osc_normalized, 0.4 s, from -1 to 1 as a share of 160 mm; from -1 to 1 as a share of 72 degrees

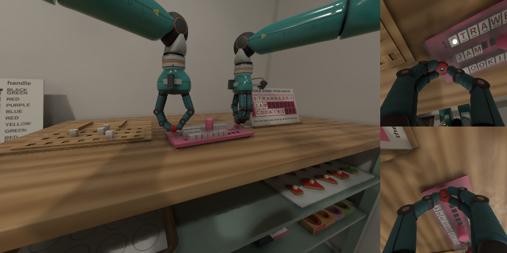R 587 -301 53, 0 0 -100, -98 18 0, 14, tips 0 -15 144, 12 15 146, -12 17 145. L 544 -63 51, 0 2 -100, -32 -95 -2, 14, tips 0 15 144, 12 -18 146, -12 -16 146. Base. Head -14 14. Camera 188 -22 136, 94 -23 -24, -24 -97 0

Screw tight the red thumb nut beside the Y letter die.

[-0.003, -0.007, 0.000, -0.001, 0.002, -0.294, 1.00, 0.000, 0.000, 0.000, 0.000, 0.000, 0.000, 0.000, 0.000, 0.000, -0.006, 0.001, 0.000, 0.001, 0.005, -0.289, 1.00, 0.000, 0.000, 0.000, 0.000, 0.000, 0.000, 0.000, 0.000, 0.000, 0.000, 0.000, 0.000, 0.000, 0.000]
